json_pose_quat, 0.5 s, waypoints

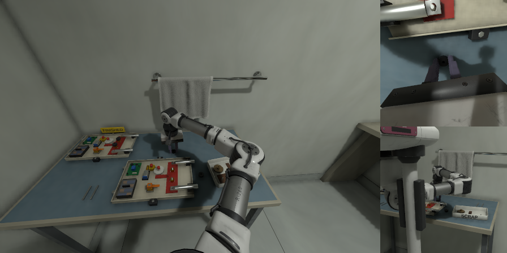R 780 58 6, 0 -1 -100, -14 99 -1, 23. Base. Camera 258 -5 519, 83 -5 -56, -6 -100 0
{"arm": {"position": [0.780, 0.058, 0.006], "rotation": [0.000, -0.069, 0.998, -0.004], "gripper": 0.023}, "base": [0.000, 0.000, 0.000]}

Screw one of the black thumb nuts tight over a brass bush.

{"arm": {"position": [0.767, 0.058, 0.057], "gripper": 0.012}}
